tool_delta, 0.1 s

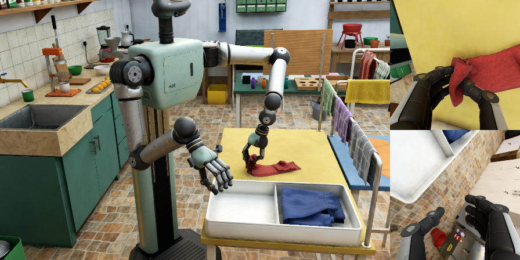R 57 647 1086, 47 75 -47, 53 -66 -52, 40, tips 0 -30 145, 23 28 147, 0 28 147, -23 28 147. L 236 811 1608, -30 95 11, 89 32 -33, 8, tips 0 12 143, 23 -9 145, 0 -14 147, -23 -9 146. Base. Camera 869, -1 37 93, 100 4 0

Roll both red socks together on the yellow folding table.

R500500500500500500499t500500500i500500500m500500500r500500500 L498491509494500499492t500495498i500501500m500505498r500501500 B500500500
